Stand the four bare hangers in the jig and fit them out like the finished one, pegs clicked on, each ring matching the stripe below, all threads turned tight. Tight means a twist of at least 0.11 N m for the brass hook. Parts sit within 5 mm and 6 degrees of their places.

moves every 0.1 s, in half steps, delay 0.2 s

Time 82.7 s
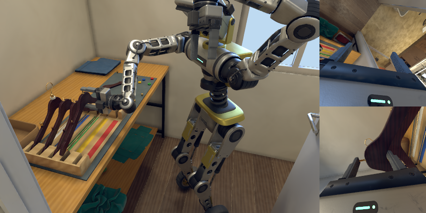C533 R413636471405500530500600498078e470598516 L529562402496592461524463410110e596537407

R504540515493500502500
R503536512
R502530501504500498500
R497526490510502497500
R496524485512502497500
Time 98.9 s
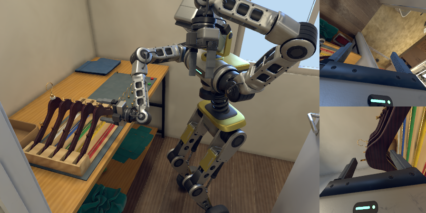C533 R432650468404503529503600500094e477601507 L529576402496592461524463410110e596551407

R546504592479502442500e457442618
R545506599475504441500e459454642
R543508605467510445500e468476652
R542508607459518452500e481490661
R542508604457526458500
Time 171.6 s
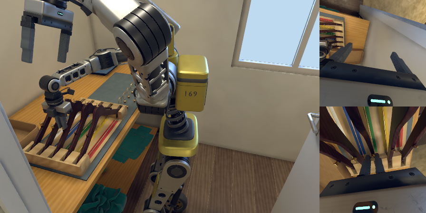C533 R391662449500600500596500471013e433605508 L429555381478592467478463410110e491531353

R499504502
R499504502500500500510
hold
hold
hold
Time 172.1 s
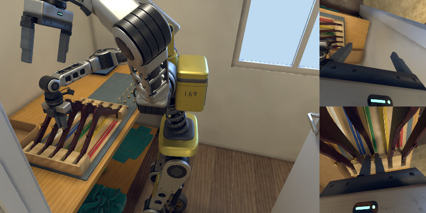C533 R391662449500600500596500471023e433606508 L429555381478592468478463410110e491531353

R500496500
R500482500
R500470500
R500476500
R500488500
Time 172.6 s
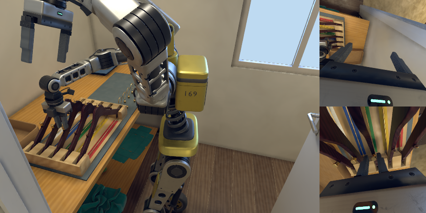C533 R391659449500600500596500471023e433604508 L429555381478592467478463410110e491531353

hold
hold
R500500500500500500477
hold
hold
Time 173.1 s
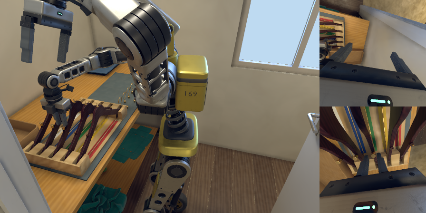C533 R391658449500600500596500471015e433603508 L429555381478592467478463410110e491531353

hold
R500502500
R500506500
R500512500
R500516500
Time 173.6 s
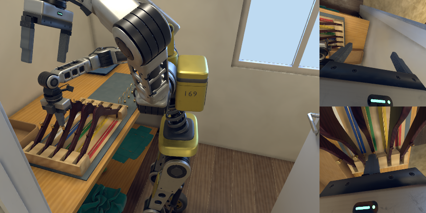C533 R391658449500600500596500471000e433604508 L429555381478592467478463410110e491531353

R500516500
R500518500
R500526500e500504497
R500532500501500498500
R502536501
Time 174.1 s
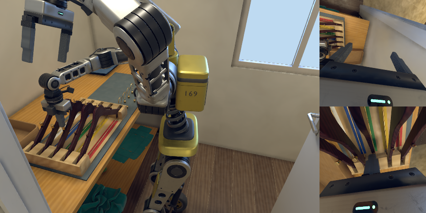C533 R391660449499600500596500471000e433604508 L430555381478592467478463410110e491530353

hold
R502530501
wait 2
R500514500
R500496500501500498524
R502476501
R503452502
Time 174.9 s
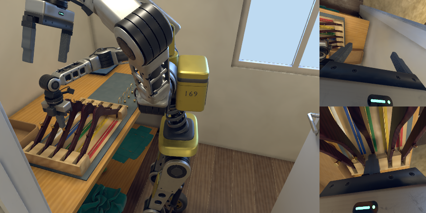C533 R391661449500600500596500471000e433604508 L429555381478592468478463410110e491531353

R511426516
R521412536
R536420562
R550438583e515472599
R559462597
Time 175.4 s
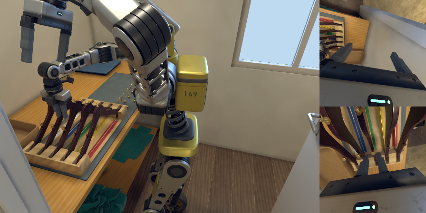C533 R396642457500600500596500471024e433596518 L429555381478592468478463410110e491531353

R565482604
R566500605
R566510605
R567520603
R567524603
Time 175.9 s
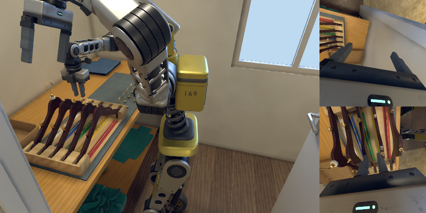C533 R413637484499600500596501471024e444596548 L429555381478592468478463410110e491530353

R569528602
R569534602
R567538601
R565538599
R565540597
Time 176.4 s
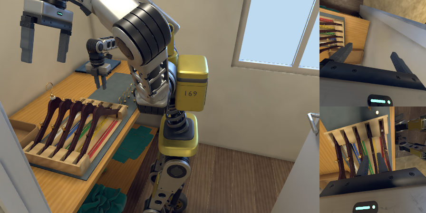C533 R431645512500600500596500471024e471599571 L429555381478592468478463410110e491530353

R565542594
R565546594
R563552593
R561560589
R557568583
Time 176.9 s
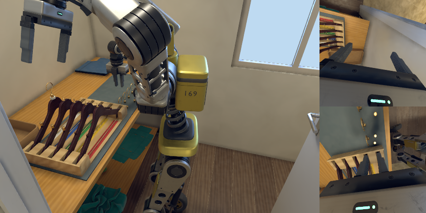C533 R449658537500600500596500471024e505594581 L429555381478592468478463410110e491530353

R547580568
R534588548
R520580527
R507560510
R502530501
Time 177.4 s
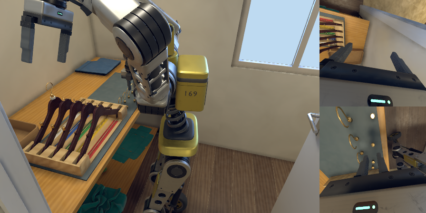C533 R460677553500600500596500471024e517589580 L429555381478592468478463410110e491530353

R500508500
hold
hold
R498524499
R498546499
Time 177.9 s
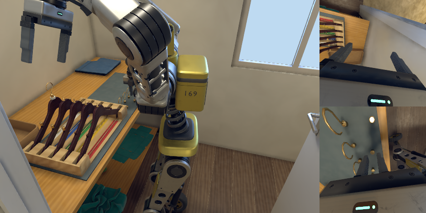C533 R460683553500600500596500471024e516590581 L429555381478592467478463410110e491530353

R498548499
R500538500
R500522500
R500508500500502500476
hold
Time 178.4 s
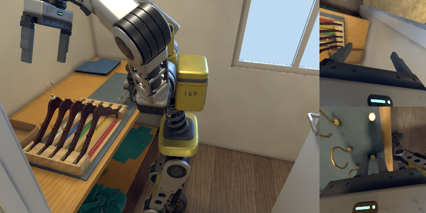C533 R460693553500600500596500471024e511595581 L429555381478592467478463410110e491530353

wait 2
R500498500
R500480500
R497458498
R484436481
R472420461
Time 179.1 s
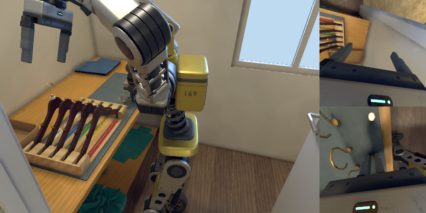C533 R460690553500600500595500470013e512593581 L429555381478592467478463410110e491530353

R455418441
R444426425
R438434416e414530498
R438438413
R437440410
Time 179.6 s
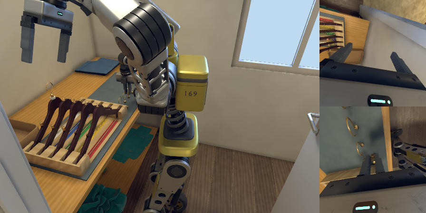C533 R449670539500600500595500470013e502597581 L429555381478592467478463410110e491531353

R440444407
R437450405
R438456403
R441470403
R447488407
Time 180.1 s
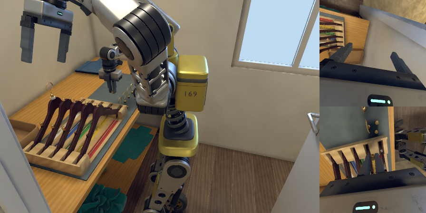C533 R432655514500600500595500470013e470602571 L429555381478592467478463410110e491531353

R464514435e442510451
R480532467e475510476
R493526490
hold
hold
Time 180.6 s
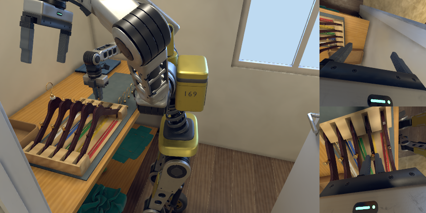C533 R422656497500600500595500470013e456604560 L429555381478592467478463410110e491531353

hold
hold
hold
R502500501
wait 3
R499510502
R499520502
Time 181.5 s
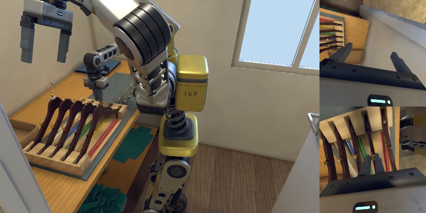C533 R422656497500600500595500470013e456604560 L429555381478592467478463410110e491531353

R499522502
R500518500
R501512498
R500510500
R500508500
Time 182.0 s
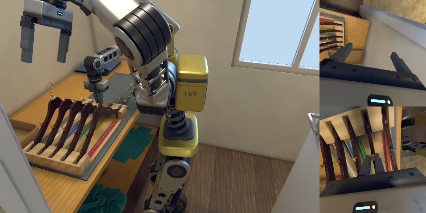C533 R422661497500600500595500470013e457606560 L429555381478592467478463410110e491531353

R502510501
hold
hold
R500512500
R500514500
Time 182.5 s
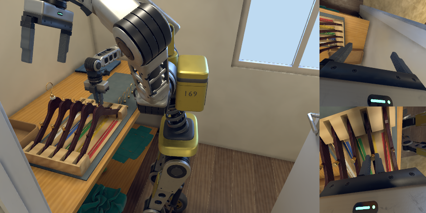C533 R422662497500600500595500470013e457607560 L429555381478592467478463410110e491530353

R500510500
R501502498
hold
R500502500500498500510
hold
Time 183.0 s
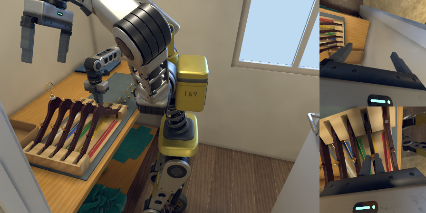C533 R422662497500600500595500470013e457607560 L429555381478592468478463410110e491531353

hold
hold
R501496498
R501482498
R500470500
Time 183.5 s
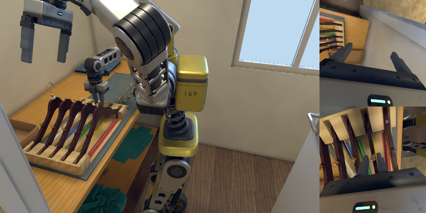C533 R422662497500600500596500471023e457607560 L429555381478592467478463410110e491531353

R499476502
R500490500
R500498500
hold
R500500500500502500477
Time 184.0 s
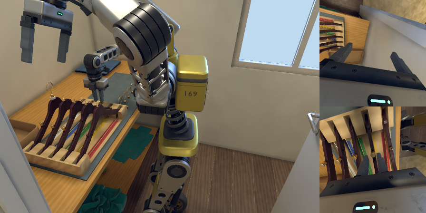C533 R422657497500600500596500471023e456605560 L429555381478592467478463410110e491531353

hold
hold
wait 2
R500506500
R500512500
R500516500
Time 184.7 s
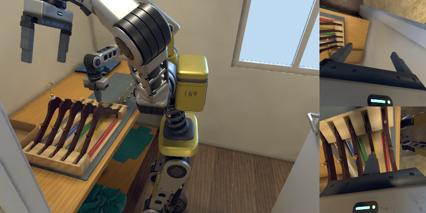C533 R422658497500600500595500470000e456605560 L429555381478592467478463410110e491531353

R500516500
R500516500
R500524500
R500530500
R503534500
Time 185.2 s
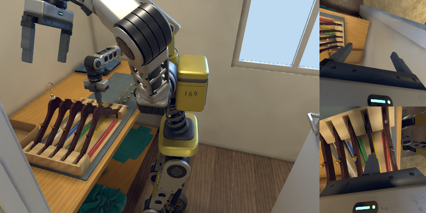C533 R422660497499600500595501470000e457606560 L430555381478592468478463410110e491530353

R503528500
hold
hold
R503512500
R503494500500500497524
R503474502
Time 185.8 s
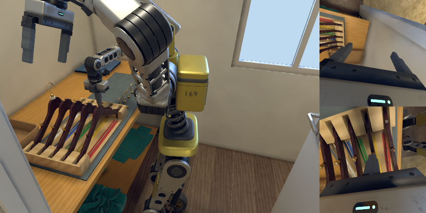C533 R422661497500600500595501470000e457607560 L430555381478592468478463410110e491531353

R507458510499502502500
R527470538499514502500
R545496564500530500500
R553520573500546500500e578492556
R551536569500556500500e581492551
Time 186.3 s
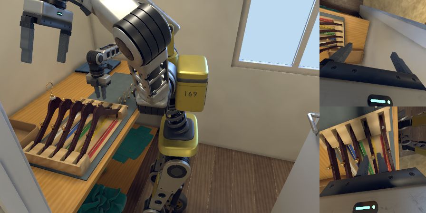C533 R429656506500600500590500455024e464604567 L429555381478592467478463410110e491531353

R549546564498562499500
R547552563500564497500
R546552562501562498500
R546552562502562501500
R546552562500558500500
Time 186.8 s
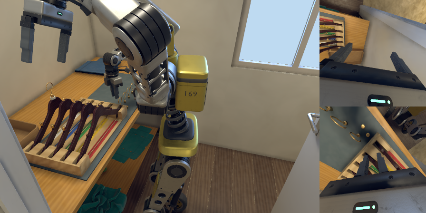C533 R442669524500600500550500414024e486603577 L429555381478592468478463410110e491531353

R543554560500550500500
R530552543500530500500
R518548523
R507528508
R502510501
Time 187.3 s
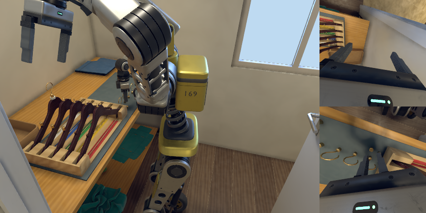C533 R450681535500600500522500402024e500600580 L429555381478592468478463410110e491531353

hold
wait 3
R498500499
hold
R498500499
hold
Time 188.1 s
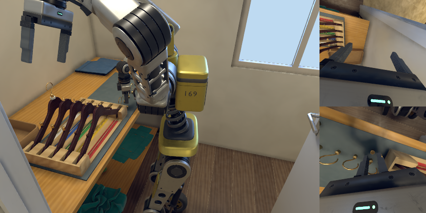C533 R450683535500600500523500403024e500601580 L429555381478592467478463410110e491531353

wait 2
R500522500
R500546503
R502550501
R500538500
R500522500
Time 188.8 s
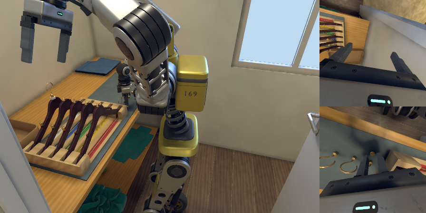C533 R450690535500600500523500403024e498604580 L429555381478592467478463410110e491531353

R500508500500502500476
hold
hold
R500500500
R500496500
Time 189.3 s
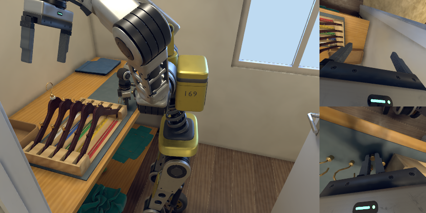C533 R450693535500600500522500402013e497605579 L429555381478592467478463410110e491531353

R500480500
R498458499
R498426493500498500500
R494402485500496500500
R486390472500490500500
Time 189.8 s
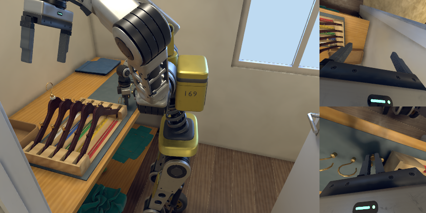C533 R450684535500600500522500403013e499602580 L429555381478592467478463410110e491531353

R480388457501486498500
R471396438501482498500e434496491
R464408425500480500500
R458420413500480500500
R455430404498482499500
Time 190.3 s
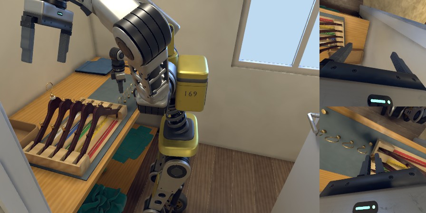C533 R443655521499600500535501406013e488599578 L429555381478592467478463410110e491531353

R451440398498482499500
R448448396500482500500
R448456393500482500500
R447464390500482500500e403478407
R449472389500482500500e416458402
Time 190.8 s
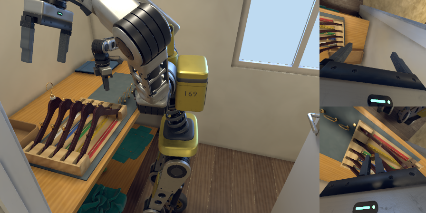C533 R430639494500600500551500414013e455599560 L429555381478592467478463410110e491531353

R447478387499482502500e429460399
R445488386499482502500
R444500388499480502500
R445518391499480502500
R450540397499482502500
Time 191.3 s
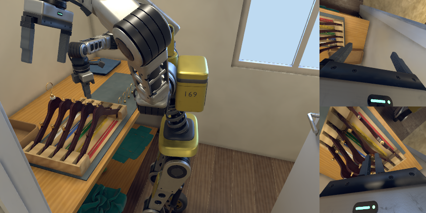C533 R415634464501600501565500424013e436591531 L429555381478592467478463410110e491531354

R460570417499486502500
R471590443499490502500
R484584471e500536470
R493564490
R498538499
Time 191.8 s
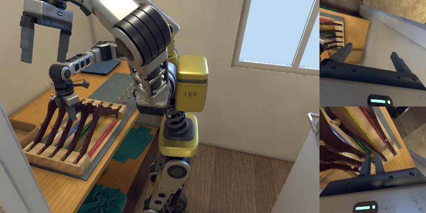C533 R406652444501600501573500432013e432599511 L429555381478592467478463410110e491531353

hold
hold
hold
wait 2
R500500503
hold
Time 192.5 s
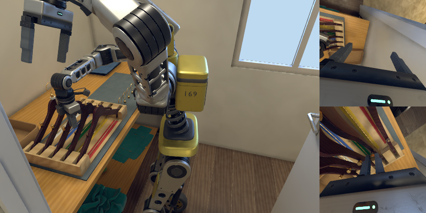C533 R406656444500600501573500432013e433601511 L429555381478592467478463410110e491531353

hold
hold
R501510498
R501520498
R500522497
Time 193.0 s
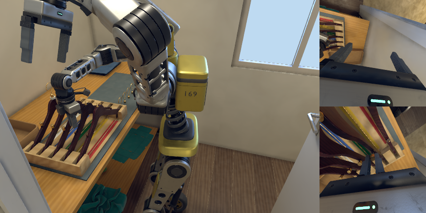C533 R406657445500600501573500432013e433602511 L429555381478592467478463410110e491531353

R498518499
R500514500
R500510500
R500508500
R500508500
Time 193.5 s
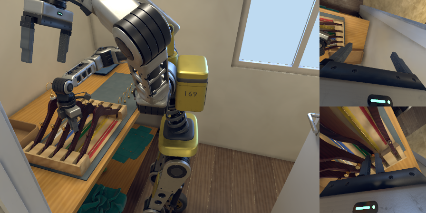C533 R406662444500600501573500432013e433604511 L429555381478592467478463410110e491531353

R500508500
hold
R500506500
hold
R500506500
R500510500
R500514500
R500508500
R500502500
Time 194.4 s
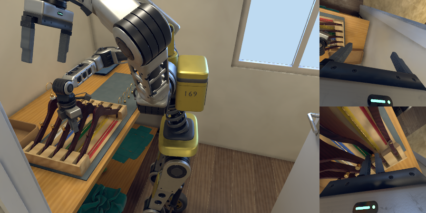C533 R406662444500600501573500432013e433604511 L429555381478592467478463410110e491531353

hold
R500500500498500499510
hold
hold
hold
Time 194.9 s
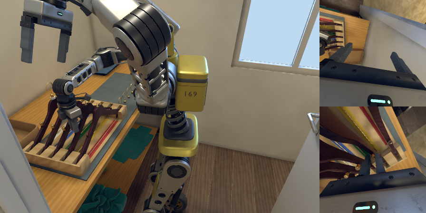C533 R406662444500600500573500432023e433605511 L429555381478592468478463410110e491531353

R501498498
R500484500
R500470500
R500474500
R500488500
hold
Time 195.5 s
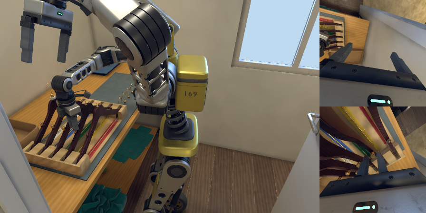C533 R406658444500600500573500432023e433602511 L429555381478592467478463410110e491531353

hold
R500500500500500500477
hold
hold
hold
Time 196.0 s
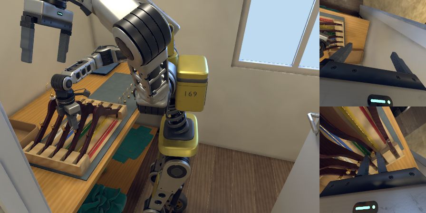C533 R406657444501600500573500432000e433602511 L429555381478592467478463410110e491531353

hold
R500506500
R500512500
R500516500
R501518498
R501518498
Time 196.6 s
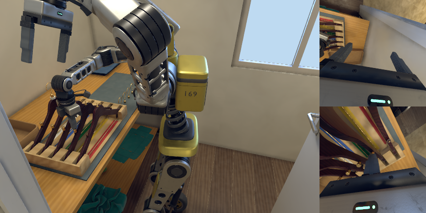C533 R406659444500600500573500432000e433603511 L429555381478592467478463410110e491531353

R500522500
R500528500
R500526500500500500500
R500528500
hold
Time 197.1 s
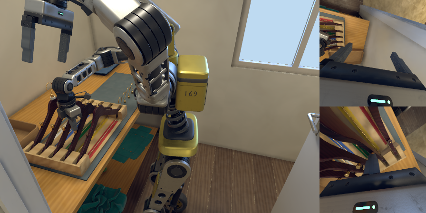C533 R406661444499600500573500432000e433604511 L430555381477592467478463410110e491531353

hold
R500512500
R502494501501500498524e499490502
R502472501e498478506
R501448506
R505426524
R508414546500498500500
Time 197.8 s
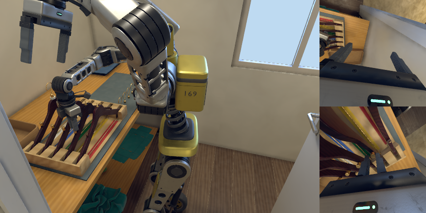C533 R406657444500600500573500432024e433601512 L429555381478592468478463410110e491531353

R514422578500494500500
R523440602500490500500
R531464616500490500500e533482615
R534482621501488498500
R539496622501488498500
